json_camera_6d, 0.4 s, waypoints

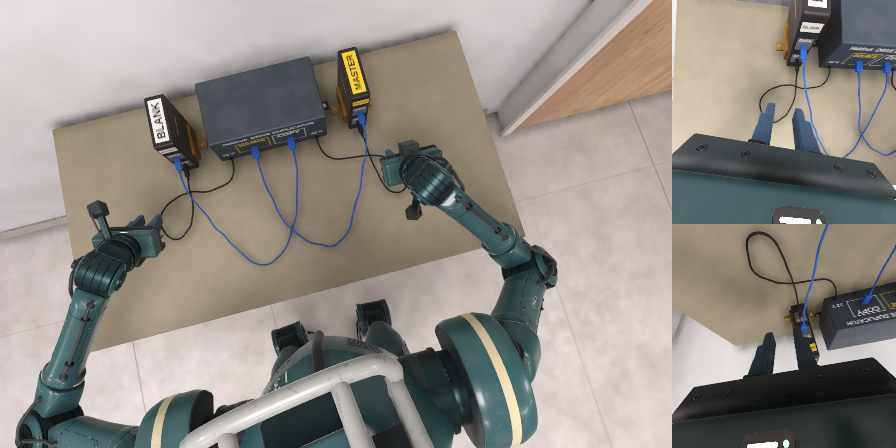R 131 -150 906, -14 -40 91, -97 26 -4, 26. L -385 -6 882, -2 -41 91, 100 -5 0, 26. Base. Camera 1054, -1 -16 -99
{"right": {"position": [0.131, -0.150, 0.906], "rotation": [0.216, 0.881, 0.421, -0.966, 0.256, -0.040], "gripper": 0.026}, "left": {"position": [-0.385, -0.006, 0.882], "rotation": [-0.043, -0.910, -0.412, 0.999, -0.048, 0.001], "gripper": 0.026}, "base": [0.000, 0.000, 0.000]}

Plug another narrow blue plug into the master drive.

{"right": {"position": [0.135, -0.146, 0.903], "rotation": [0.217, 0.883, 0.416, -0.966, 0.256, -0.040], "gripper": 0.026}, "left": {"position": [-0.385, -0.006, 0.882], "rotation": [-0.043, -0.910, -0.412, 0.999, -0.048, 0.002], "gripper": 0.026}, "base": [0.000, 0.000, 0.000]}
